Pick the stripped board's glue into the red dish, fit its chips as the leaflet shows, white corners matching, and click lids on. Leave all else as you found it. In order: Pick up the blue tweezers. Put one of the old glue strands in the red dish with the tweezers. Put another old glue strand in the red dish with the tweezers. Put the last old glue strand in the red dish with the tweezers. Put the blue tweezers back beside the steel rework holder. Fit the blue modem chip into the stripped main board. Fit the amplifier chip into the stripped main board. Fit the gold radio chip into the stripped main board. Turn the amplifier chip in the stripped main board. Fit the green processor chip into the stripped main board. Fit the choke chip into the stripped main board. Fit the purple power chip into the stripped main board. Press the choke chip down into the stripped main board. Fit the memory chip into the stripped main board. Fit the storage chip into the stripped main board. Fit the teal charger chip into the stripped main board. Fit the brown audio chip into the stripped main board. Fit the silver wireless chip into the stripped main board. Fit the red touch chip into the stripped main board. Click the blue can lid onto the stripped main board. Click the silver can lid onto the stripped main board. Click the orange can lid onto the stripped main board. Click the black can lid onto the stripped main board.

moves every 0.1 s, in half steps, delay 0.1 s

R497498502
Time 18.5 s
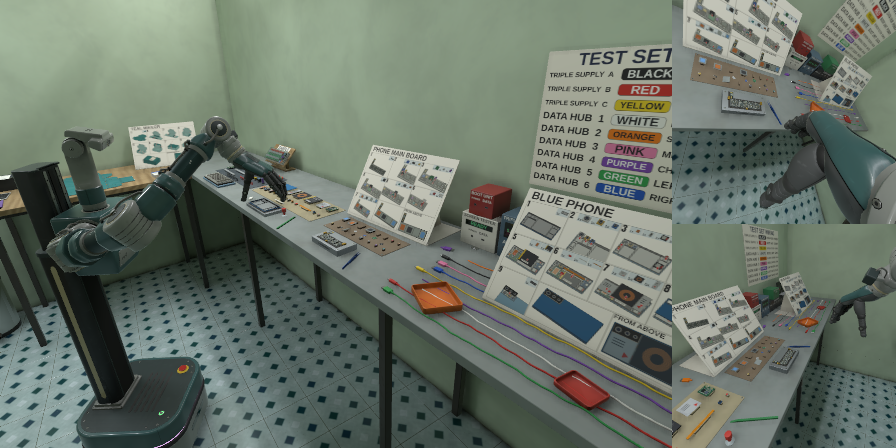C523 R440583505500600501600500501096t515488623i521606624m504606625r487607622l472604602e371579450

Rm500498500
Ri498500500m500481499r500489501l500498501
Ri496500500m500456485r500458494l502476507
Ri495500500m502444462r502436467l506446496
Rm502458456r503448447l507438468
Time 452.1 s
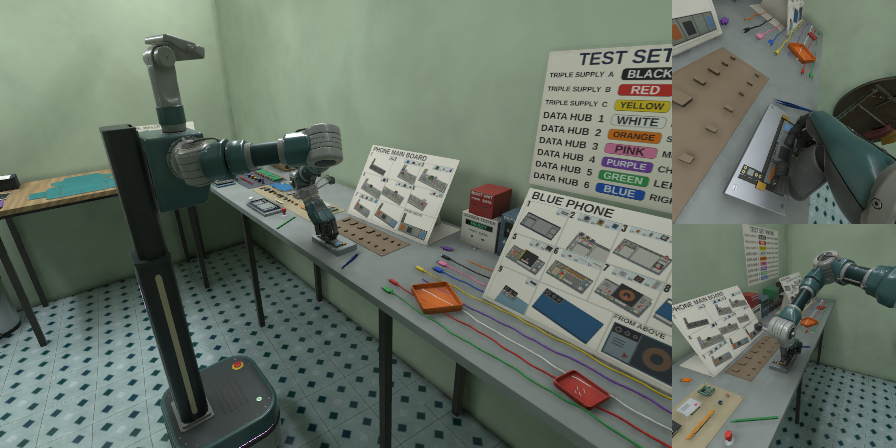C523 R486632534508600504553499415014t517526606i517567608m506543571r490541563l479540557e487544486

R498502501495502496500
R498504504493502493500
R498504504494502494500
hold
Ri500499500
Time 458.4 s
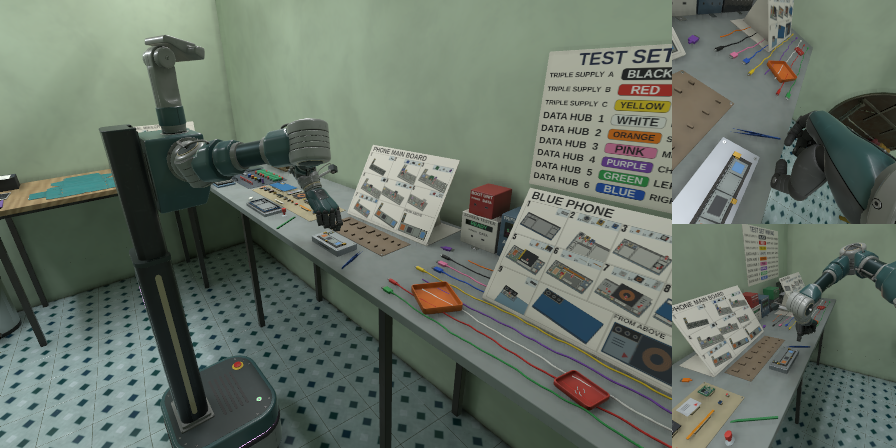C523 R490613507507600498557495418019t517523607i517571608m507543574r490540566l479539559e475538449

R511466415500498500500t499493501e429554386
R508472434e437556410
R504482462e461536453
R501492487e485516483
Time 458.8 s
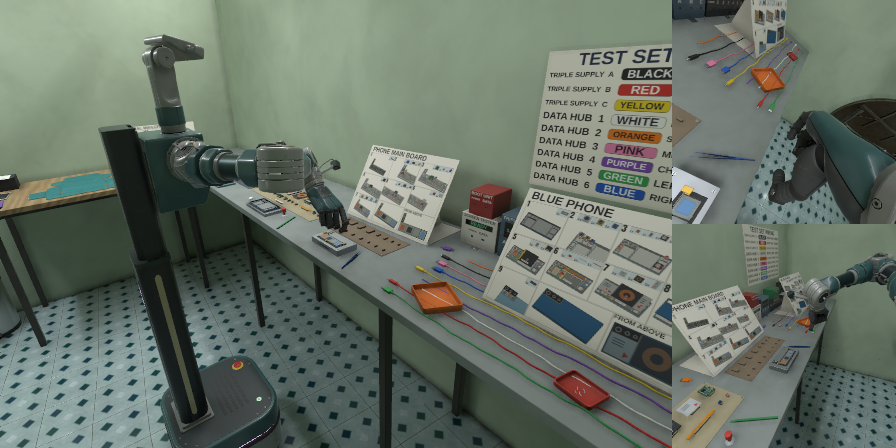C523 R493607490506600499558495418032t516515608i516579609m507543574r490540566l479539559e463548431

hold
hold
hold
hold
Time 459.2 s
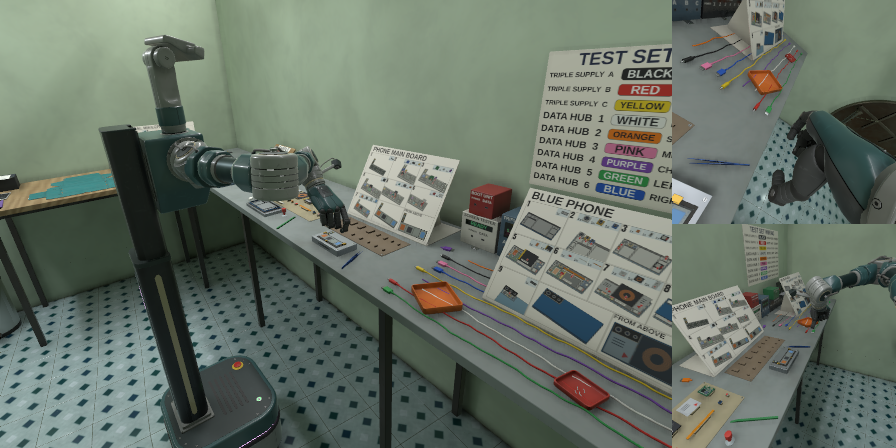C523 R494606490506600498558494418032t516514608i516579609m507543574r490540566l479539559e463548431

hold
hold
hold
hold
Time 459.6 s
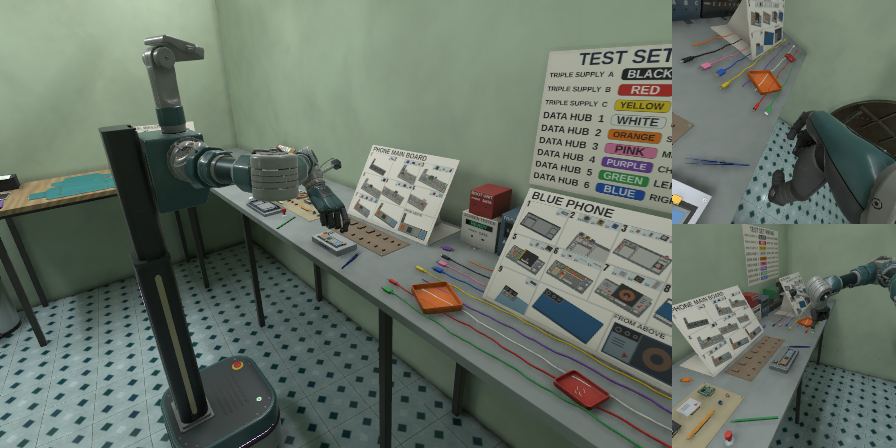C523 R493606490506600498557494418032t516514608i516579609m507543574r490540566l479539559e463548431

hold
hold
hold
hold
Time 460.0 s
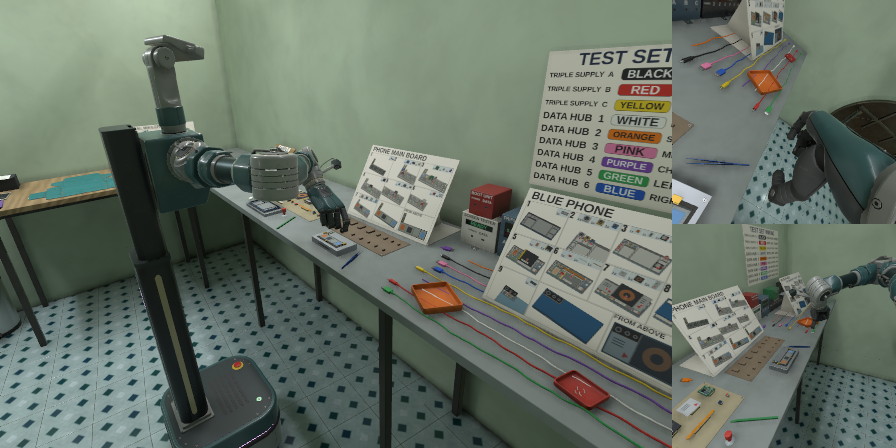C523 R493606490506600498557494418032t516514608i516579609m507543574r490540566l479539559e463548431

done
